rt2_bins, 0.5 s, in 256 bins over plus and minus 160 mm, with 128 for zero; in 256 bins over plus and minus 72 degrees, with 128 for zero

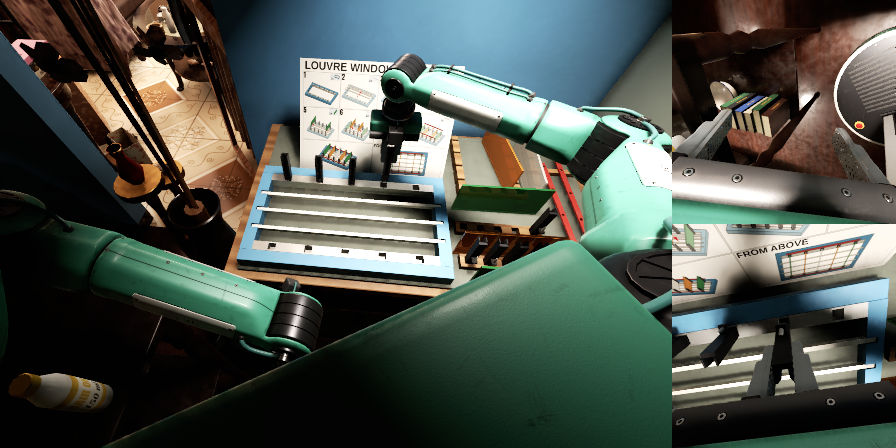R 605 -387 151, 1 0 -100, -49 -87 0, 17. L 298 65 90, 16 46 -87, -66 -61 -44, 110. Base. Head -24 56. Camera 121 -31 712, 52 -23 -83, -40 -92 0

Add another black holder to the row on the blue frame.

0 128 128 107 128 128 128 254 128 128 128 128 128 128 0 128 128 128 128 128
